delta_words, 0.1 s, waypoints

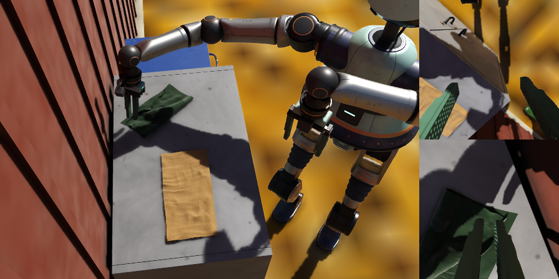R -263 1133 889, -9 97 -22, -93 0 36, 14. L 235 904 618, 0 100 0, 82 0 -58, 80. Camera 1178, 0 82 57, 100 0 0

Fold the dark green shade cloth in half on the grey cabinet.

R right 3 down 1 near 4 tipaway 1 ccw 4 L right 0
